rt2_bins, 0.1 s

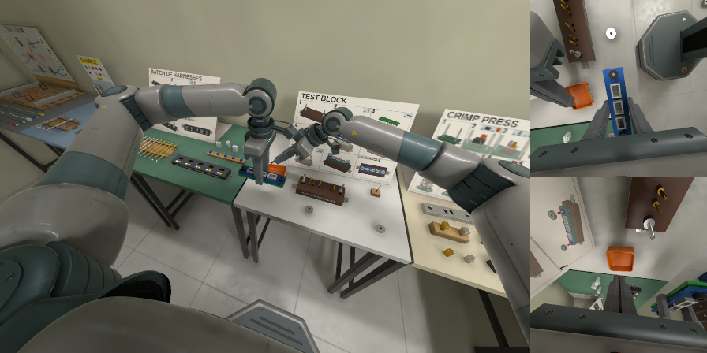R 637 160 865, 3 64 -77, -100 5 0, 1. L 513 181 888, 0 0 -100, -100 1 0, 40. Camera 132 29 1319, 64 24 -73, 35 -94 0

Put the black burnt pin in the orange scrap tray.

0 128 128 126 128 128 128 255 128 128 128 128 128 128 198
